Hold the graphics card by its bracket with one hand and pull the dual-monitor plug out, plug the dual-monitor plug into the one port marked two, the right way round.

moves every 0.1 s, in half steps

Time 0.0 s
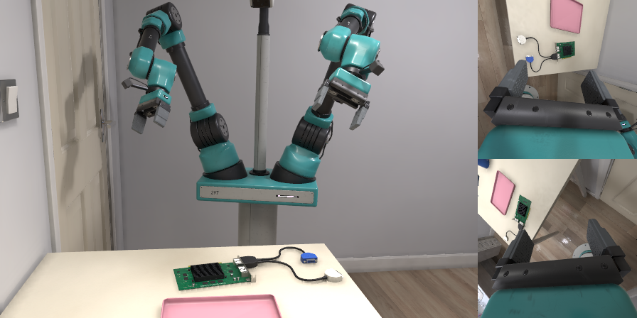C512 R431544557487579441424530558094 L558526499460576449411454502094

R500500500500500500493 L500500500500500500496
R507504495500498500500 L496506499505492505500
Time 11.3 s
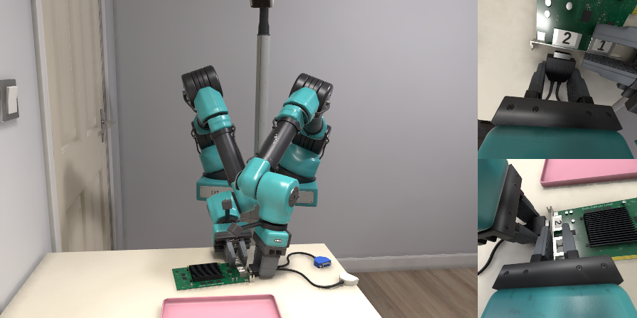C512 R501616485524539411404500474018 L516618481483598495473500596039

hold
hold
L496500499
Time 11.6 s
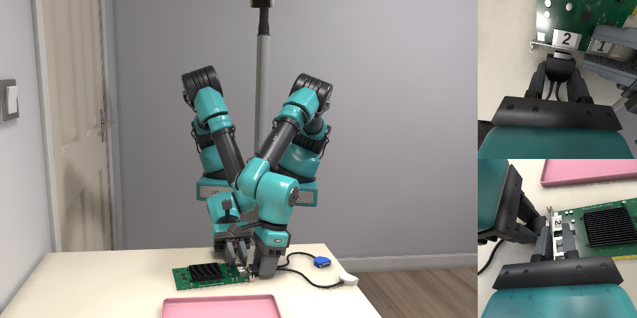C512 R501616485524539411404500474018 L516618481483598495473500596039

L494500499
L492502499
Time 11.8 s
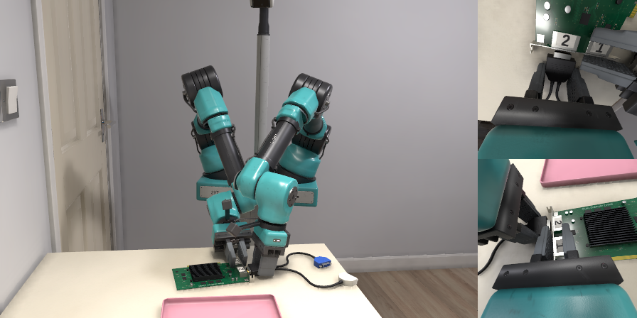C512 R501616485524539411404500474018 L515618481483598495473500596039

L494502497
L492500497
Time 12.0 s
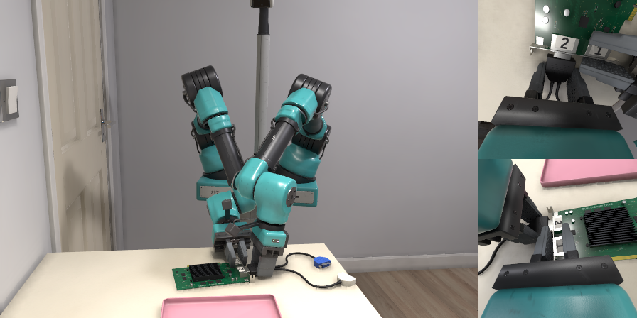C512 R501616485524539411404500474018 L515618481483598495473500596039

R500528500504498501500 L492500497
R502528500504494503500 L490500497
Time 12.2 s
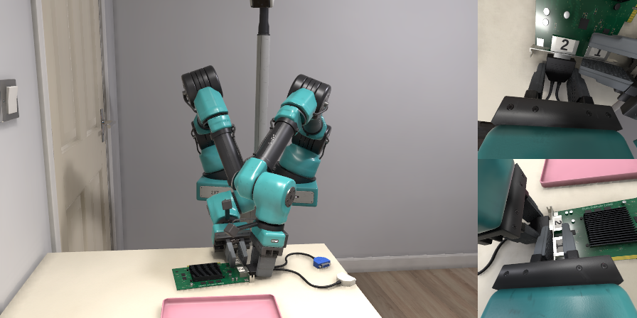C512 R501616485525539411404500473018 L514618481484599495473500596039

R504528501504492503500 L488500496
R508528503504492501500 L486500496
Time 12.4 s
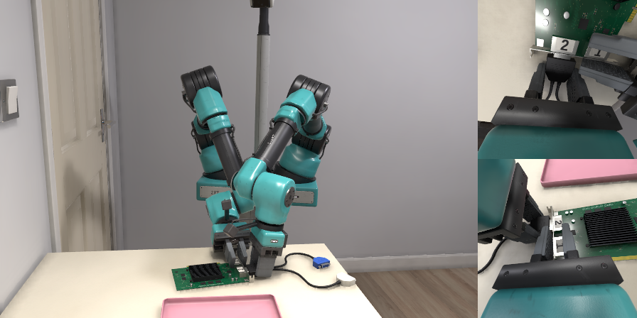C512 R501617484525539412404500472018 L514618481484599495473500596039

R512528504504490501500 L484500496
R516528504504488501500 L482502495
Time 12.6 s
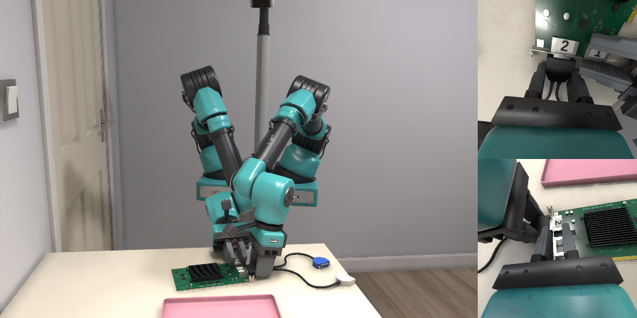C512 R501617484526539412404500472018 L513618480484599496473500596039

R519528507504486501500 L482502495
R521528507504484501500 L481502495
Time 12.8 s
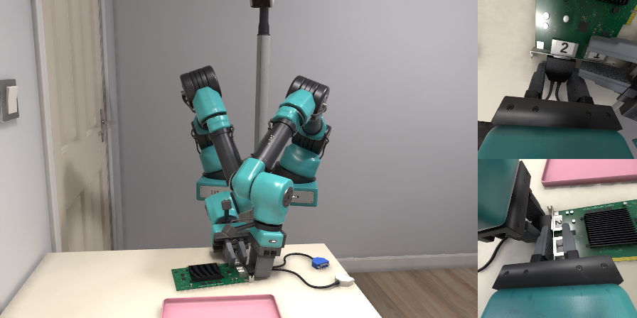C512 R501617484527540412404499471018 L513618480484599496473500596039

R521528507
R521528507502486498500 L482502495
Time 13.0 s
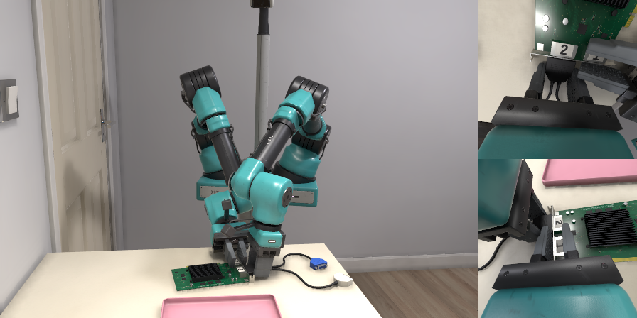C512 R501617484527540413405499470018 L513618480485599496472500596039

L484502496
R515528506502492498500 L488502498
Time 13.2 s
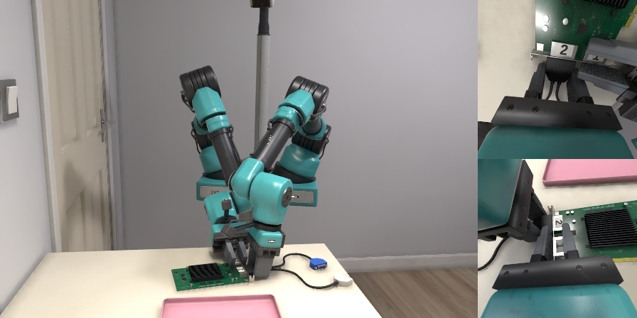C512 R501617484528540413405499469018 L513618480485599496472500596039

R512528504502498498500 L492502499
R506528503502504498500 L496500499
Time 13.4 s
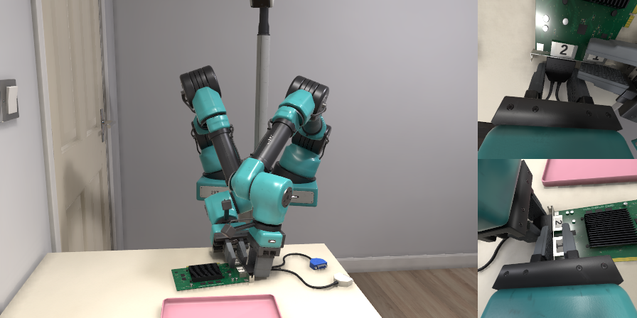C512 R501617484527540412405499470018 L513618480484599495472500596039

R504528503502506498500 L500500500500502502500
R502528502504506499500 L504500503
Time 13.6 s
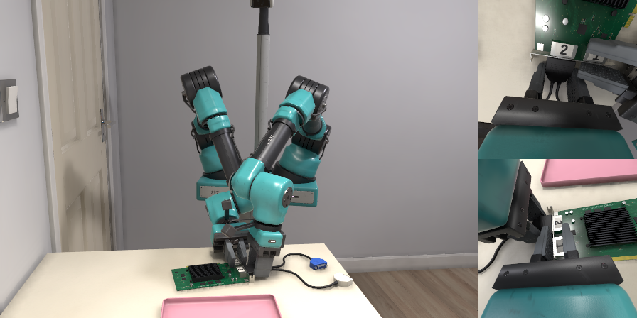C512 R501617484525539411404499472018 L513618480484599495473500596039

L506500503
hold
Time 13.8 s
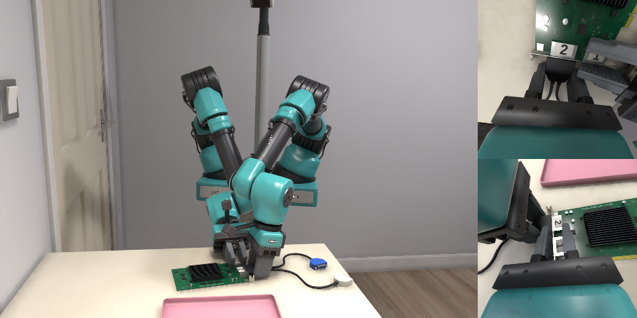C512 R501617484525539411404500473018 L513618480483598495473500596039

hold
hold
R502514502504502501500 L504500503
